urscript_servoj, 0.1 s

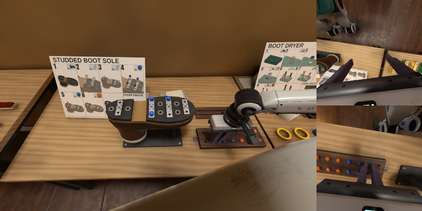R joints 75 81 -108 130 -115 67 -109, 288 -335 761, 0 0 -100, 29 96 0, 13. L joints -10 119 25 109 121 -93 29, 366 380 1088, 0 0 -100, 0 100 0, 128. Torso joints 343. Base. Head -18 52. Camera 142 -23 1305, 59 -19 -79, -31 -95 0
servoj([1.3015, 1.4169, -1.8773, 2.2677, -1.9985, 1.1721, -1.9038]) # right
rq_move(228) # right
servoj([-0.1702, 2.0762, 0.4448, 1.8955, 2.1203, -1.6253, 0.4988]) # left
rq_move(0) # left
set_torso([0.343])
set_base([0.000, 0.000, 0.0000])
set_head([-0.3147, 0.9072])

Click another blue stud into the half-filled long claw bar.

servoj([1.3603, 1.4598, -1.8141, 2.3266, -1.9133, 1.2642, -1.9266]) # right
rq_move(254) # right
set_base([0.000, 0.000, -0.0002])
set_head([-0.3136, 0.9066])
